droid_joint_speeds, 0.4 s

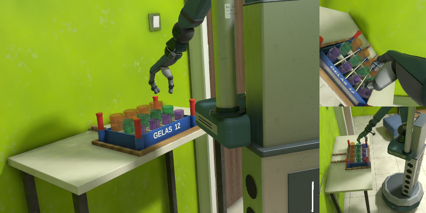R joints -34 0 139 5 -14, 397 232 184, 9 -11 -99, 71 70 -1, 46, tips 15 16 124, 21 77 125, 4 78 125. Torso joints 612. Base. Camera -848 504 411, 96 -19 -22, -22 -97 -8

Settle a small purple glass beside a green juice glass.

[0.28, 0.01, -0.01, -0.01, 0.40, 0.52, 0.000, 0.000, 0.000, 0.000, 0.000, 0.000, 0.000, 0.000, 0.000, 0.000, 0.000, 0.000, 0.000]
